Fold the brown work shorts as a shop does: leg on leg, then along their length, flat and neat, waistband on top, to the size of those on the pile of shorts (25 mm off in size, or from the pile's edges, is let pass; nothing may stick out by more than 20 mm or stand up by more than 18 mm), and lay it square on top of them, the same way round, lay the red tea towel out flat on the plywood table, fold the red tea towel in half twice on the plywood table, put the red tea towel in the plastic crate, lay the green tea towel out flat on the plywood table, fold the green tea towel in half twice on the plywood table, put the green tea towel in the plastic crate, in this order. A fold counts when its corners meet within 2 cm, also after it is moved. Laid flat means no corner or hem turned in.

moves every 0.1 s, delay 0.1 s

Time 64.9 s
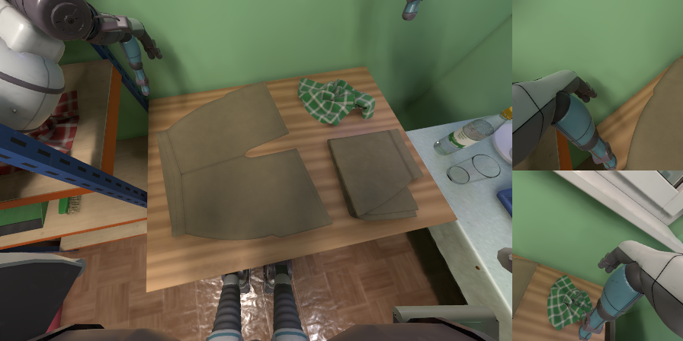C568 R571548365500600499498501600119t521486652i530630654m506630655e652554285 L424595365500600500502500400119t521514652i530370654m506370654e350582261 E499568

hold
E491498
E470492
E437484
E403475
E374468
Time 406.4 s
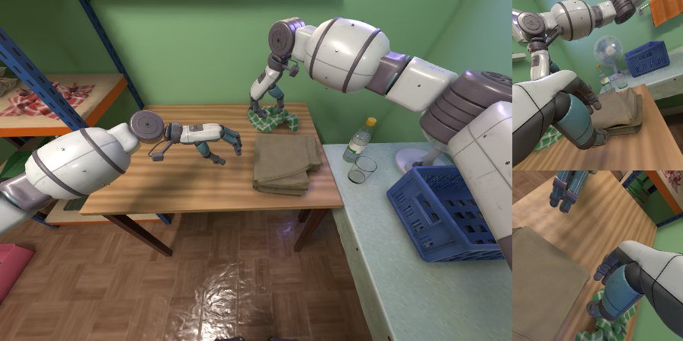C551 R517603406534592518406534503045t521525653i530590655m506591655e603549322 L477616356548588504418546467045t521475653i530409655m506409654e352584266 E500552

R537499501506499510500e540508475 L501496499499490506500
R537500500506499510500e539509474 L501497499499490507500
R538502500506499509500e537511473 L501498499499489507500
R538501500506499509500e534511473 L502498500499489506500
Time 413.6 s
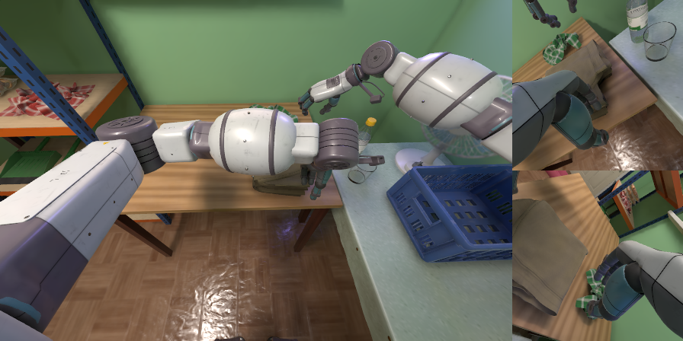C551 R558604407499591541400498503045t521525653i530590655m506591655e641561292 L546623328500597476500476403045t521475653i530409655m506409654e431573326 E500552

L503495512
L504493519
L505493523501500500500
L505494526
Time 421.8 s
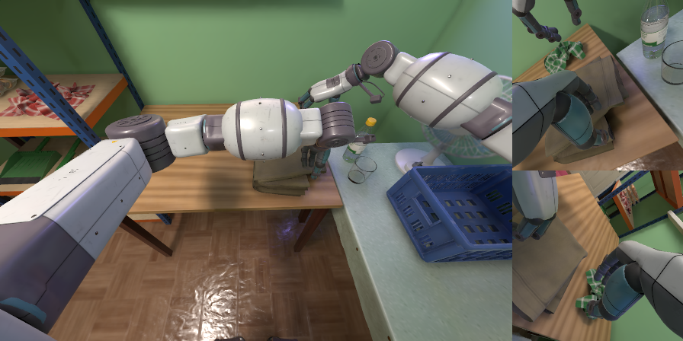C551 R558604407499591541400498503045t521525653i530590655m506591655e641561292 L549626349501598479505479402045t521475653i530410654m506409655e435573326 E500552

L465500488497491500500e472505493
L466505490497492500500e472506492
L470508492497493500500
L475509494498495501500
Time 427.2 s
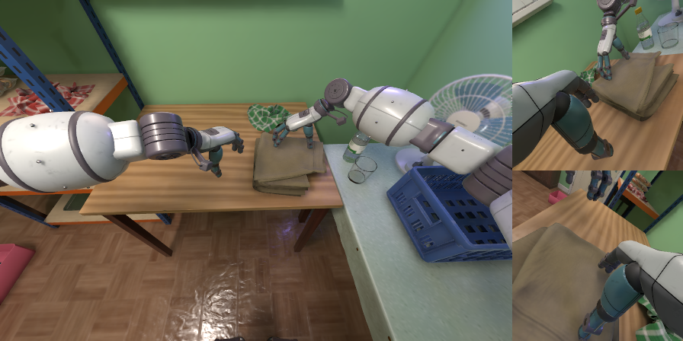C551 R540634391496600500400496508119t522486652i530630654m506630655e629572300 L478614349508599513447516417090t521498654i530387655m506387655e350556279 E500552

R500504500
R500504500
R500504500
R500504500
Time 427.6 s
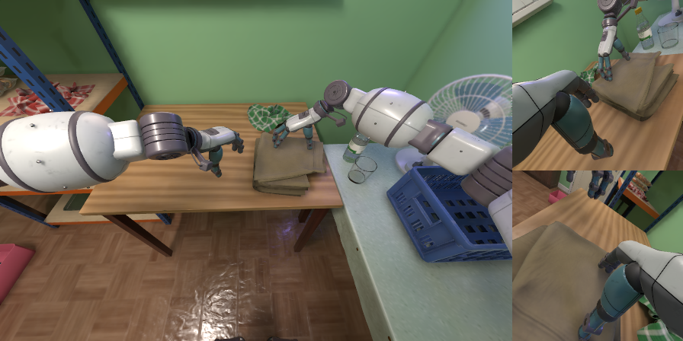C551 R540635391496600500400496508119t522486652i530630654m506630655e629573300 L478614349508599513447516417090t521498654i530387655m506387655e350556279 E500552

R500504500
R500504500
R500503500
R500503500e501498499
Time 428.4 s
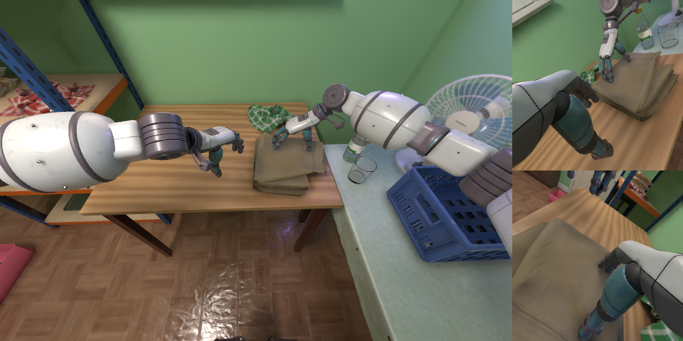C551 R540638391496600500400496508119t522486652i530630654m506630655e628574300 L478614349508599513447516417090t521498654i530387655m506387655e350556279 E500552

R500504500
R500500500500500500500t499500500
Rm500500499
hold
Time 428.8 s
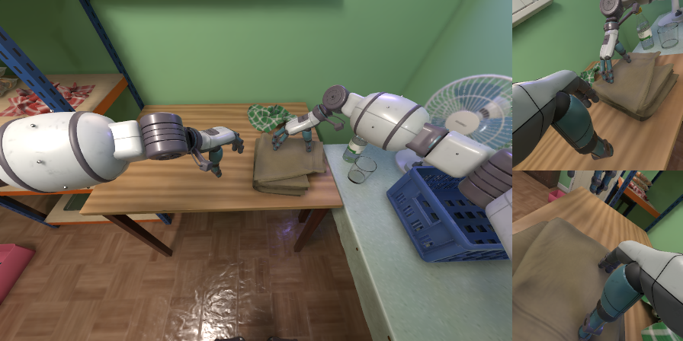C551 R540639391496600501400496508119t522486652i530630654m506630655e629574300 L478614349508599513447516417090t521498654i530387655m506387655e350556279 E500552

hold
hold
Rm500500501
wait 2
R499501501
R499502501500499499500
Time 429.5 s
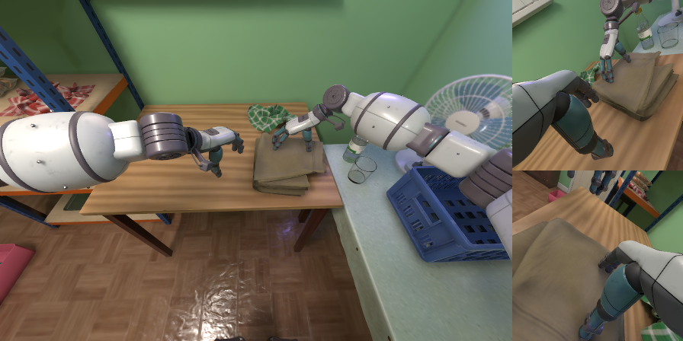C551 R540638391496600500400496508119t521486652i530630654m506630654e629574300 L478614349508599513447516417090t521498654i530387655m506387655e350556279 E500552

R497502502500498499500t500501500
R496502503500497500500
R494502504500496500500
R494502504500496500500
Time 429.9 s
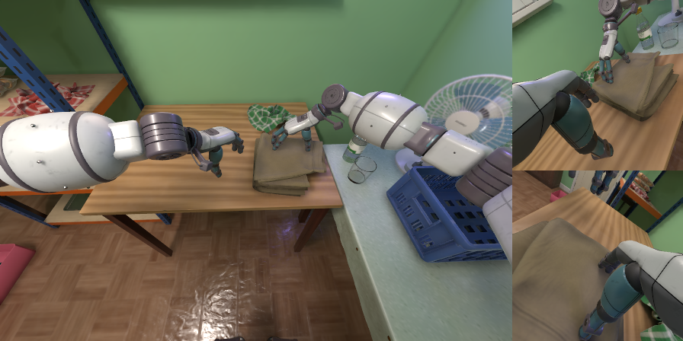C551 R539639391496600501400496506119t521487652i530630654m506629655e627574301 L478614349508599513447516417090t521498654i530387655m506387655e350556279 E500552

R493501504500496499500m500503500
R494502504499497499500
R494501504500497499500
R495502504500496500500
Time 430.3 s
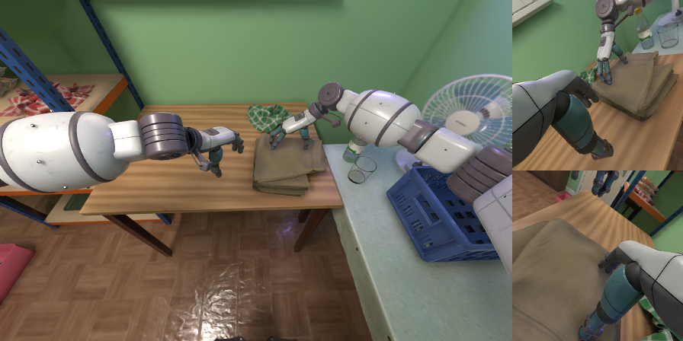C551 R537639393496600500400496501119t521486652i530630654m506629655e624575303 L478614349508599513447516417090t521498654i530387655m506387655e350556279 E500552

R494501504500496500500
R494501504500496500500
R495501504500497499500m500503499
R496501504500498499500
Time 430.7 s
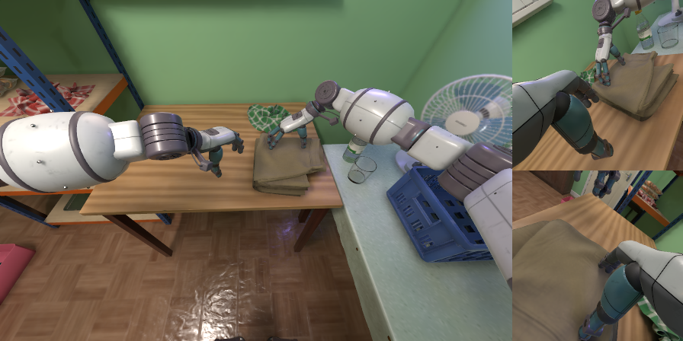C551 R535639394496600500400496496119t522486652i530630654m506630655e620575306 L478614349508599513447516417090t521498654i530387655m506387655e350556279 E500552

Rt500502499
R498501501500499500500t500502500
Rt500503500m500503500
Rt500505502
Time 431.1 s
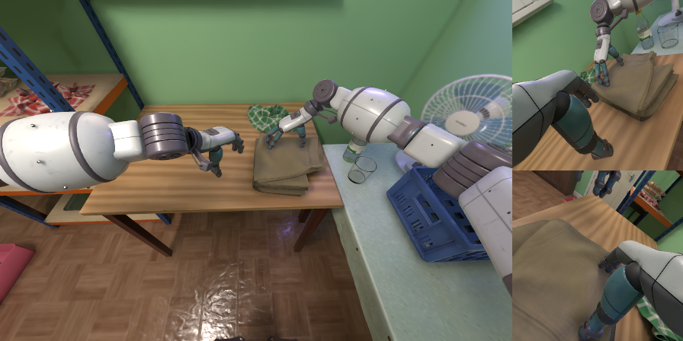C551 R534639395496600500400496493119t522487651i530630654m506630654e619575307 L478614349508599513447516417090t521498654i530387655m506387655e350556279 E500552

hold
Rt500503501
Rt500502500
Rm500501500
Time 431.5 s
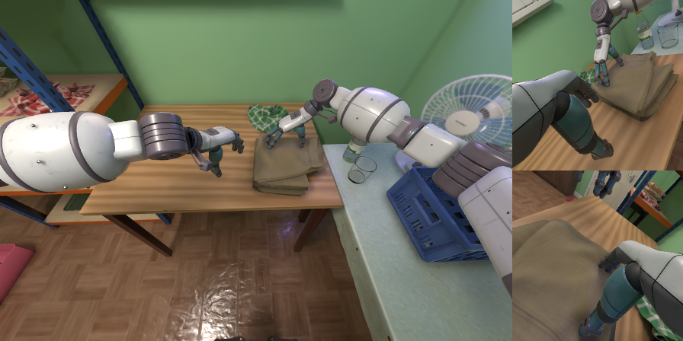C551 R534639395496600500400496493119t522490652i530630653m506631654e619575307 L478614349508599513447516417090t521498654i530387655m506387655e350556279 E500552

hold
Ri499500500
hold
Rm499501500
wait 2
Ri500499500
Ri501499500m500501500
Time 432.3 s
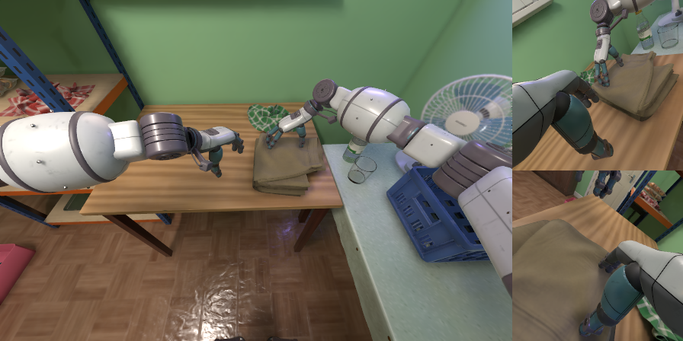C551 R534639395496600500400496493119t522491652i529630653m506631655e619575307 L478614349508599513447516417090t521498654i530387655m506387655e350556279 E500552

Ri501500500
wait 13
Ri500499500
Ri500498500m500501499
Rt499501500i500498500
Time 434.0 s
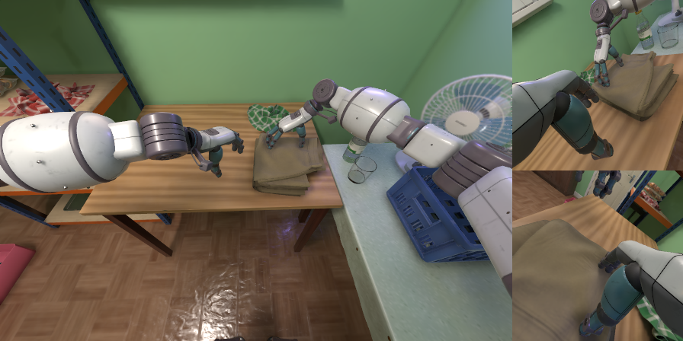C551 R534639395496600500400496493118t522491652i530629654m506630655e619575307 L478614349508599513447516417090t521498654i530387655m506387655e350556279 E500552

Ri500497501 L502501498499499500500
R499502501i500496501m500501500 L505501495499497500500
R498502502i500495501 L509501491498494501500
R498502502500499500500i500495501 L513502488497491501500
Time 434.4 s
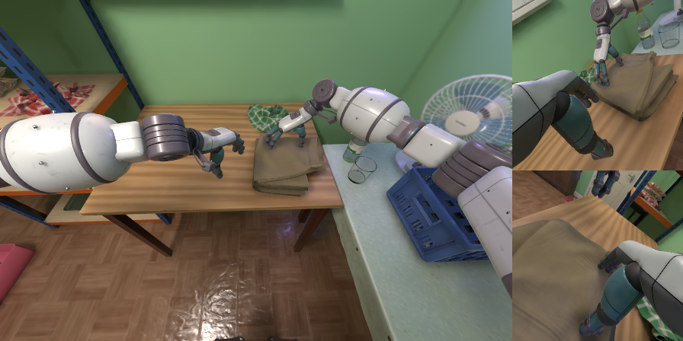C551 R534639395496600500400496493117t522491652i530627654m506630654e618575307 L479614348508599512448515416090t521498654i530387655m506387655e351557280 E500552

R498502503500498501500i500495501 L517503486496490502500
R497502504i500494502 L518504487496490502500
R496502504500498501500i500493502m499502500 L519503488496490502500
R495502504500498500500 L520503489496489502500e526508527
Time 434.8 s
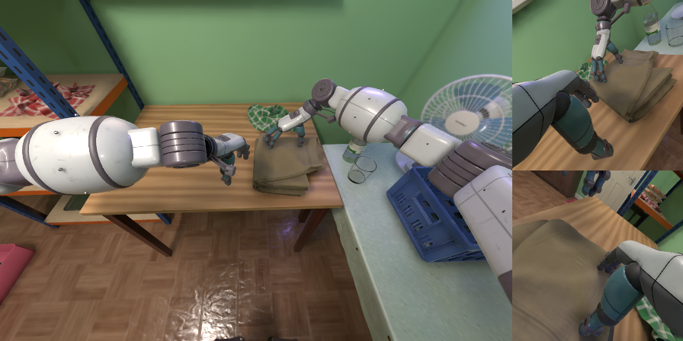C551 R532639396495600500400495491114t523491652i530621655m506629654e617576308 L486615342505600508461509408090t521498654i530387655m506387655e357561287 E500552

R495502505500498500500i499495501m499503500 L521504490496489502500e529508528
R496502505500498500500 L522505492496490502500e531510527
R496503505500498500500m499504500 L523505494496490502500e533510527
R496503504500498500500m499505500 L524504495496490502500
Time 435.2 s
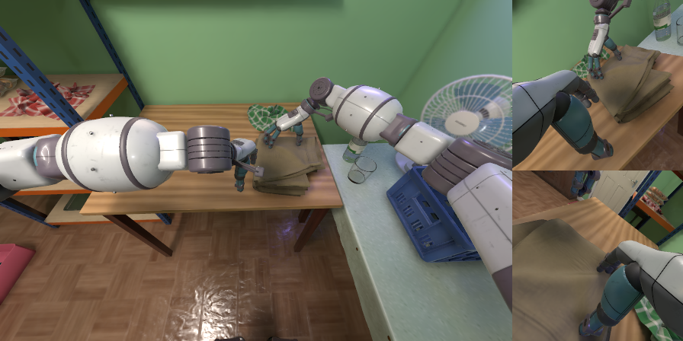C551 R531639398495600499401495488112t523491652i529618656m506628655e614576310 L494617338502600503475503403090t521498654i530387655m506387655e368565298 E500552

R495502504i500498500 L525504497495490501500
R495503505500498500500 L525505498494491501500
R495503505t498501500i500499500m499506499 L526506499494491501500
R496503504501498500500 L527507499494491500500e537508520
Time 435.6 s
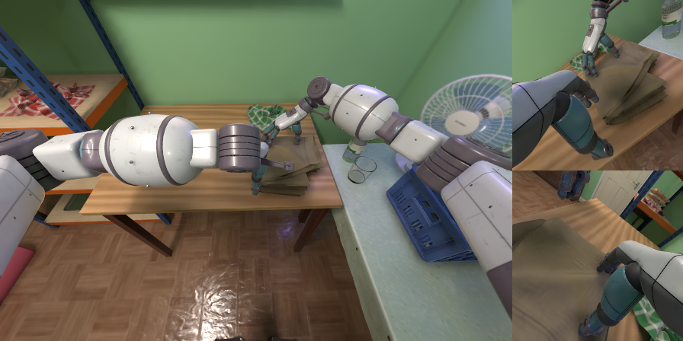C551 R530639399495600499401495486112t523491652i529618656m506629655e611576311 L504618336500600495489496401090t521498654i530387655m506387655e382569308 E500552

R497503503t497501500i500498501 L529507501494491500500
Rm499506499 L530506502494491500500
L531507502493491500500
Rt497501500i500498500m498506499 L531507503494491500500
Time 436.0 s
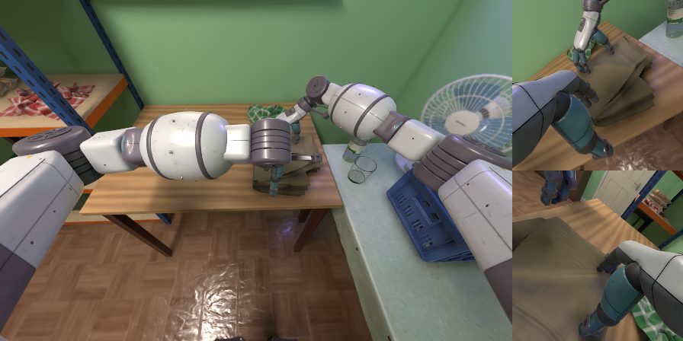C551 R529639400495600500401495485112t523491652i529618656m506629655e610576312 L516621336502599487502487401090t521498654i530387655m506387655e397573315 E500552

Ri500499500 L531507504494491500500e538508512
Ri501500500m498507499 L529507504495492500500e535506510
L525506504496494500500e529502508
L519505504497495500500e522498507
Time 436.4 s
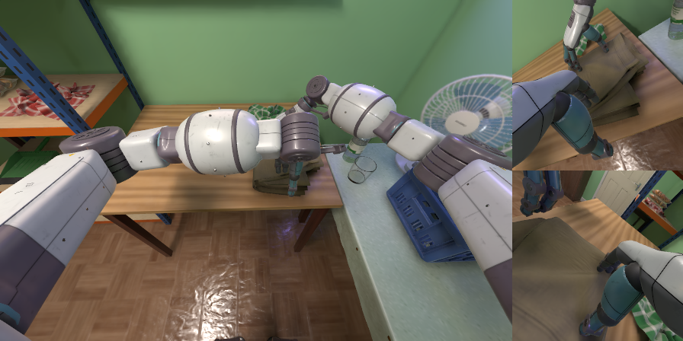C551 R529639400495600500401495485113t522491652i529619656m506630655e610576312 L528623337504598479514478403090t521498654i530387655m506387655e413577320 E500552

L512502503498497500500e513494506
Ri500499500 L505501502
hold
hold
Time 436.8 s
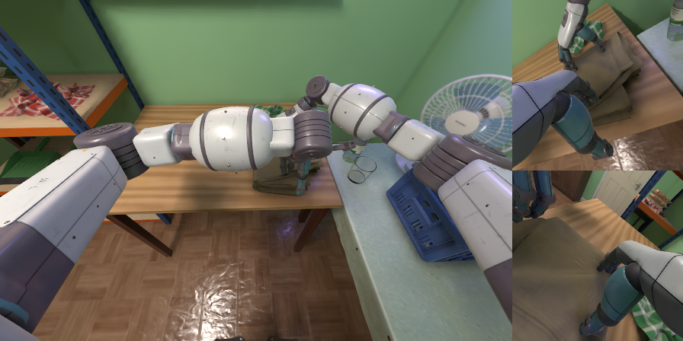C551 R529639400495600500401495485113t522492652i530620656m506630655e610576312 L533624337504597476517476404090t521498654i530387655m506387655e419576323 E500552

hold
Rm499506498
L500501501
L499501502
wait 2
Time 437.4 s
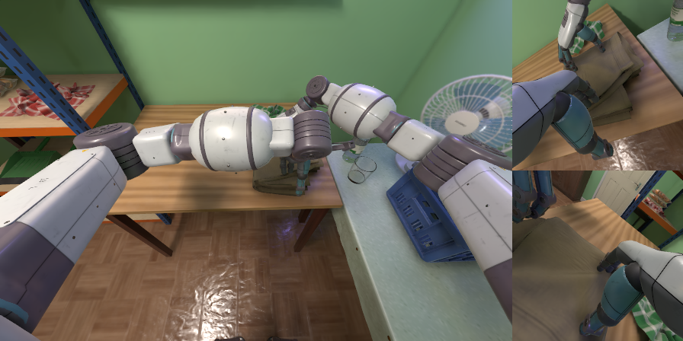C551 R529639400495600500401495485113t522492652i529620656m506631654e610576312 L532624338504597476517476404090t521498654i530387655m506387655e419576322 E500552

hold
Ri501498501m499505500
hold
hold
Rm498504499
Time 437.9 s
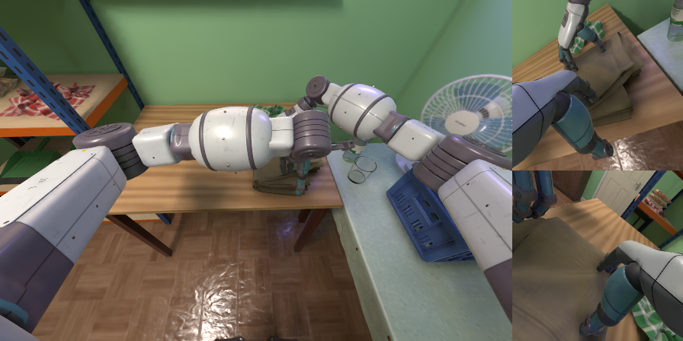C551 R529639400495600500401495485113t522492652i530620656m506630654e610576312 L532624338504597477517476404090t521498654i530387655m506387655e419576322 E500552

Rt498500500i500499500
hold
Ri500501499
Rm499505499
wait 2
Ri500498501
Rt499500500
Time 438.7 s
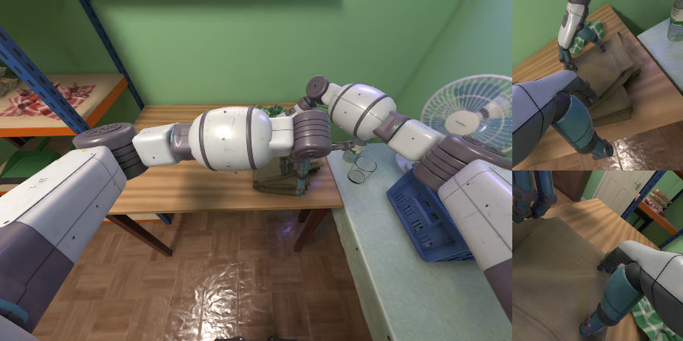C551 R529639400495600500401495485114t522491652i529621655m505631654e610576312 L532624338504597477517476404090t521498654i530387655m506387655e419576322 E500552

Ri501497501
hold
Rm499504500
hold
hold
Rm499504499
Ri500499500
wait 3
Rm500505499
Ri500498500
hold
Ri500498501
Ri500496501
Ri500496501
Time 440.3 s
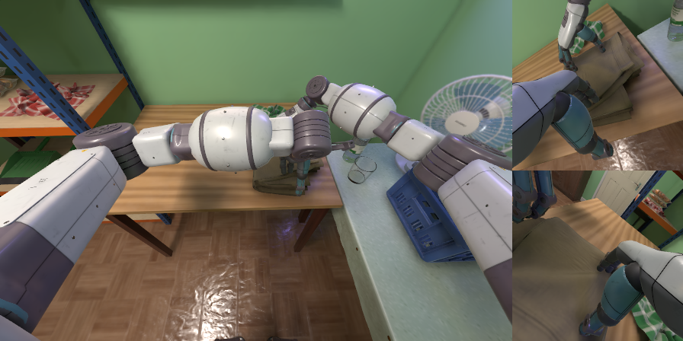C551 R529639400495600500401495485114t522491652i530620656m506630654e610576312 L532624338504597477517476404090t521498654i530387655m506387655e419576322 E500552

hold
hold
Rm499504500
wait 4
Ri500498501m498505499
hold
Ri500498500
Rt498501500i500499500
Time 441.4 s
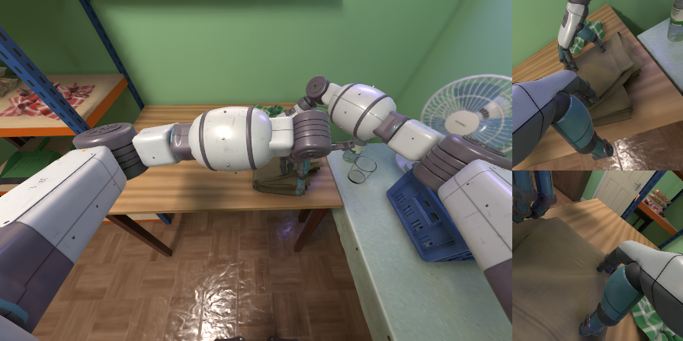C551 R529639400495600500401495485113t522491652i530619657m505630655e610576312 L532624338504597477517476404090t521498654i530387655m506387655e419576322 E500552

Ri500500499
hold
Ri500501500
Ri500498501m499505499
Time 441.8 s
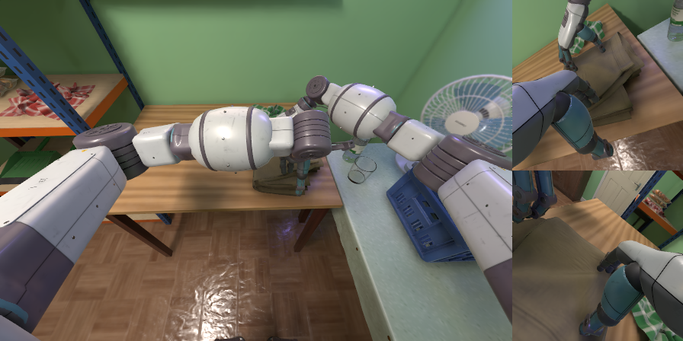C551 R529639400495600500401495485113t522491652i529620655m505630655e610576312 L532624338504597477517476404090t521498654i530387655m506387655e419576322 E500552

Ri500498501
hold
Rm500504498
hold
Ri500499500m500504499
hold
Ri501500500
L503501502500499500500
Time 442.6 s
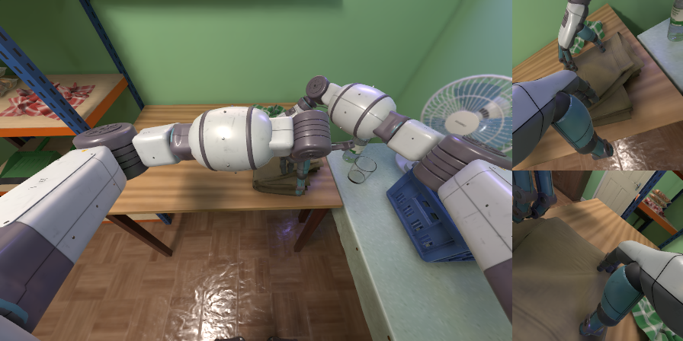C551 R529639400495600500401495485114t522492652i529620656m506631654e610576312 L532624338504597477517476404090t521498654i530387655m506387655e419576322 E500552

Rt498500499 L507501504500497500500
Rm499503500 L511502506500496500500e513495505
L514503508501494500500e516485509
L515504509501493500500e518484509
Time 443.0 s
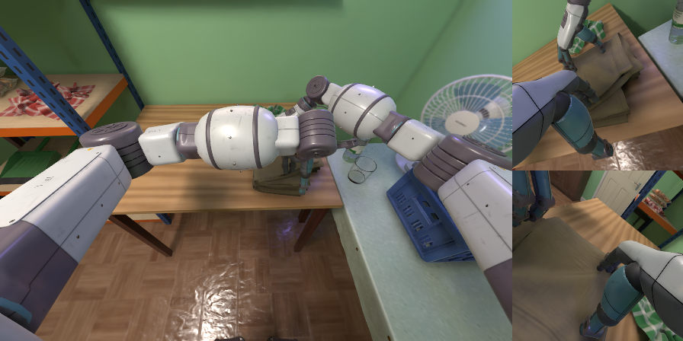C551 R529639400495600500401495485114t522491651i530621656m506631654e610576312 L536625339505597477521476405090t521498654i530387655m506387655e422576323 E500552

Rt499501500i499500500m499503500 L514505508501493500500
L512506507501493500500
L510508505502494500500e515497504
L508509505502495501500e512491505
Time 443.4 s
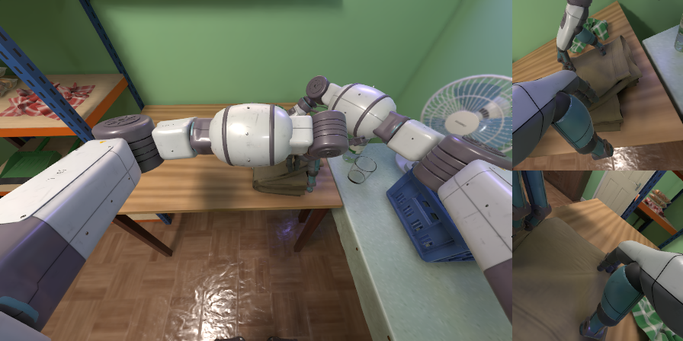C551 R529639400495600500401495485114t522491651i529621656m506631654e610576312 L541627342507597479531477408090t521498654i530387655m506387655e429573326 E500552

Rm499502500 L506509504e508490504
Ri501500500 L504510503500499500500e505495502
L502509502e502499501
Rm500502500 L501507501
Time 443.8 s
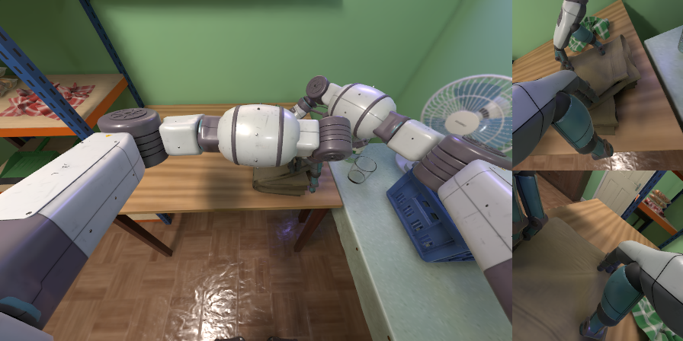C551 R529639400495600500401495485114t522491651i529621656m505631655e610576312 L544631344507598480534479408090t521498654i530387655m506387655e433569327 E500552

hold
hold
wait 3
L500502501
L500503501
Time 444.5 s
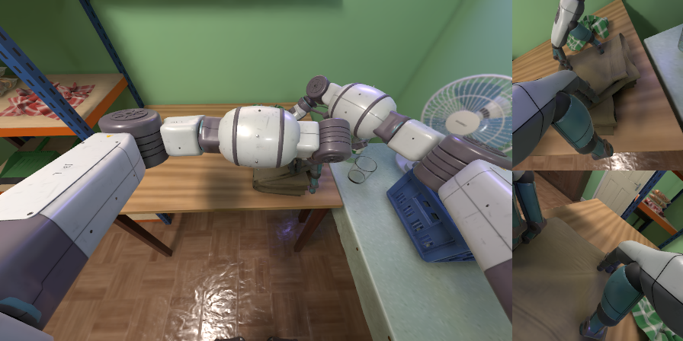C551 R529639400495600500401495485114t522491651i530621656m506631655e610576312 L544632344507598480534479408090t521498654i530387655m506387655e433570327 E500552

Rt500500501 L500504500
L500503500
Rt500501500 L500504500
L500504501
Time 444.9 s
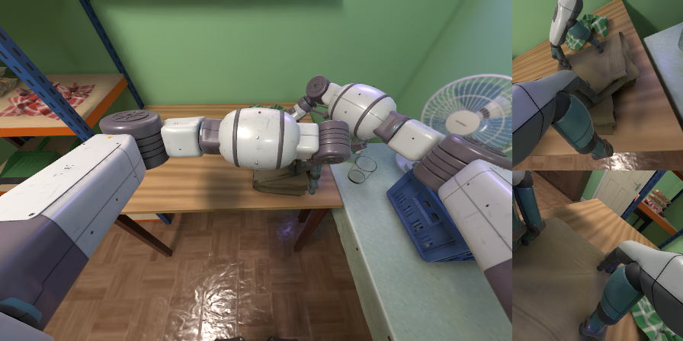C551 R529639400495600500401495485114t522491652i530621656m506630655e610576312 L544633343507598480534479408090t521498654i530387655m506387655e433570327 E500552

L500504501
Rm499502499 L500503501
Ri499500500 L499503500
L499503500
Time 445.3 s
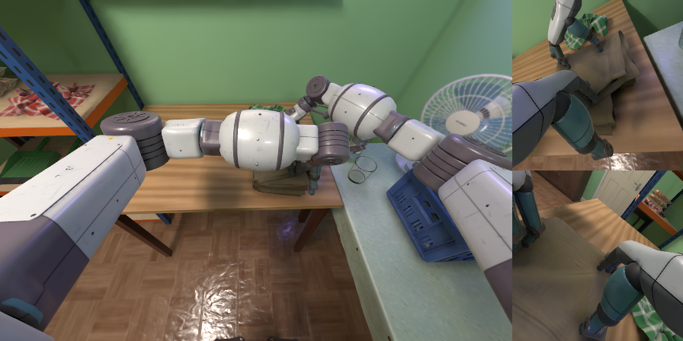C551 R529639400495600500401495485114t522491651i530621656m506630654e610576312 L544634344507598480534479408090t521498654i530387655m506387655e433571327 E500552

L500504501
L500504501
L500504500
L500503500
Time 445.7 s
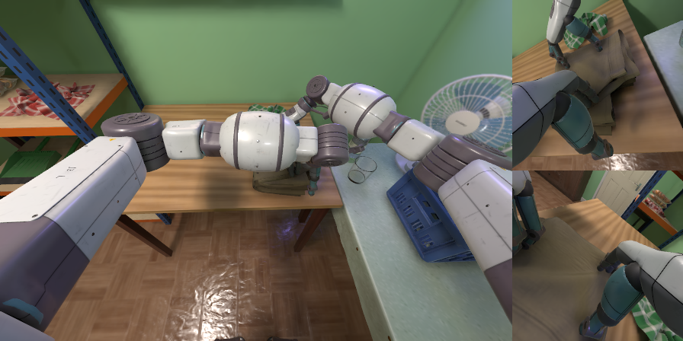C551 R529639400495600500401495485114t522491651i529621656m506630654e610576312 L544635344507598480534479408090t521498654i530387655m506387655e433572327 E500552

Ri500499500 Li499500500m500499500
R500501501 L500500501m500499499
Ri501500500m500502500
Lm500498500
Rt501500500i501499500
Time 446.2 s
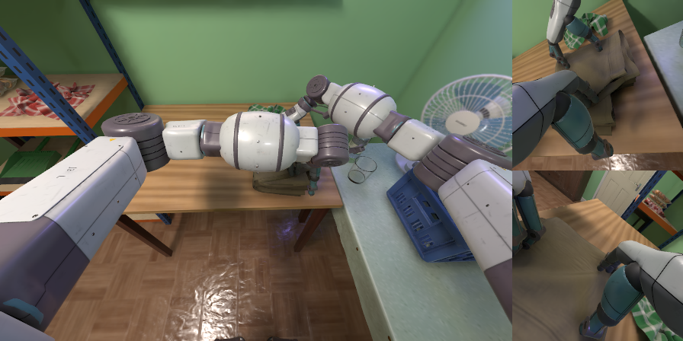C551 R529638400495600500401495485114t522491651i529621655m506631654e610575312 L544635344507598481534479408090t521498654i529387655m506387654e433572327 E500552

R499501500i500498500
hold
L499501500
Ri500497501m499502500 L498501500i501500500
Ri500496501 L497502500
L496502500
